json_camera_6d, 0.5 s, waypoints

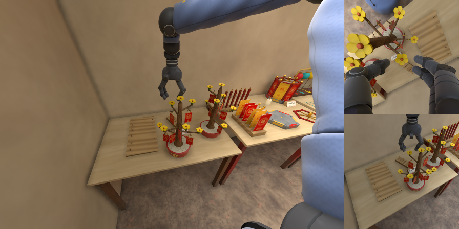R -1 -107 684, 0 79 61, -91 -26 33, 59, tips 0 -41 177, 15 40 178, -15 40 178. Base. Head -12 37. Camera 727, 0 -80 -60
{"arm": {"position": [-0.001, -0.107, 0.684], "rotation": [-0.420, 0.554, -0.719, -0.908, -0.256, 0.333], "gripper": 0.059, "thumb": [0.000, -0.041, 0.177], "index": [0.015, 0.040, 0.178], "middle": [-0.015, 0.040, 0.178]}, "base": [0.000, 0.000, 0.000], "head": [-0.211, 0.645]}

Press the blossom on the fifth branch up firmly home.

{"arm": {"position": [0.001, -0.107, 0.685], "rotation": [-0.412, 0.556, -0.721, -0.911, -0.250, 0.328], "gripper": 0.059, "thumb": [0.000, -0.041, 0.177], "index": [0.015, 0.040, 0.178], "middle": [-0.015, 0.041, 0.178]}, "base": [0.000, 0.000, 0.001], "head": [-0.209, 0.645]}
